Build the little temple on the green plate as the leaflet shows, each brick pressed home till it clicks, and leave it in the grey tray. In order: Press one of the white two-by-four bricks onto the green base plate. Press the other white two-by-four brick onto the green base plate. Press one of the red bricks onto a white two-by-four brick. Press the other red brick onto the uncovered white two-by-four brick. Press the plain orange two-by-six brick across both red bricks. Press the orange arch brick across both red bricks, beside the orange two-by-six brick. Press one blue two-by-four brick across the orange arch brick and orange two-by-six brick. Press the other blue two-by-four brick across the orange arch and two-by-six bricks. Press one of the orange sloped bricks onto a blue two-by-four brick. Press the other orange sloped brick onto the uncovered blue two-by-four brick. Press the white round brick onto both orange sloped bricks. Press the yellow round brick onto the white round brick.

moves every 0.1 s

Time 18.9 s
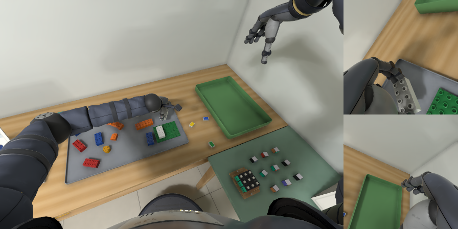C554 R564559357500600500493500600096t515488623i521606624m504606625r487607622l472604602e617557292 L488650361500600500486500401058t515489624i524417625m506416625r490460559l479460553e412588301

L523498465500467500500e532518501
L521505467500470500500r500499499l500499499e536521498
L515508475500477500500e530517497
L509509485500486500500
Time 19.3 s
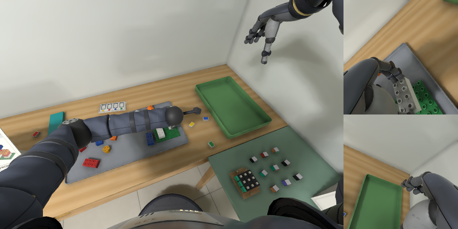C554 R564559357500600500493500600096t515488623i521606624m504606625r487607622l472604602e617557292 L496650347500600500529500404058t515489624i524416625m506416625r490459557l478459552e425596300

L504506493500494501500t502473495r499499499l500499499
L502502497499498501500
hold
L500500500
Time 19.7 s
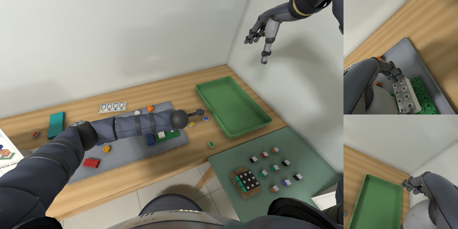C554 R564559357500600500493500600096t515488623i521606624m504606625r487607622l472604602e617557292 L497652346500600500534500406058t515489624i524416625m506416625r490458556l478458551e428597300

L500501500
L499507500
L499514499501501500500
L500514499
